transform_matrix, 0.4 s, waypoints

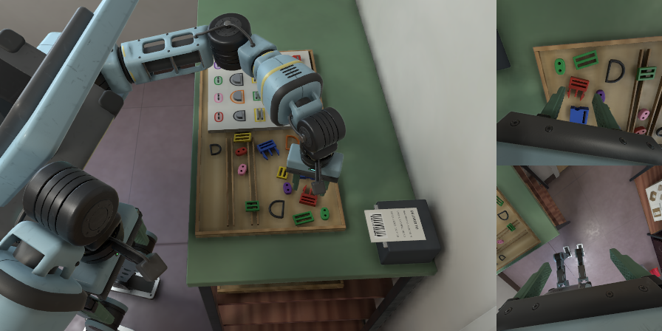R 396 -173 311, 0 0 -100, 0 -100 0, 110. L 616 205 59, -1 0 -100, -100 -1 1, 51. Base. Camera 641 -337 907, -17 55 -82, 96 27 -2
right matrix: 1.000 0.000 0.000 0.396 0.000 -1.000 0.000 -0.173 0.000 0.000 -1.000 0.311; gripper: 0.110
left matrix: 0.011 -1.000 -0.009 0.616 -1.000 -0.011 0.002 0.205 -0.002 0.009 -1.000 0.059; gripper: 0.051
base: 0.000 0.000 0.000

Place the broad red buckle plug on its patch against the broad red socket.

right matrix: 1.000 0.000 0.000 0.396 0.000 -1.000 0.001 -0.173 0.000 -0.001 -1.000 0.311
left matrix: -0.020 -1.000 -0.001 0.619 -1.000 0.020 -0.004 0.195 0.004 0.001 -1.000 0.054; gripper: 0.052
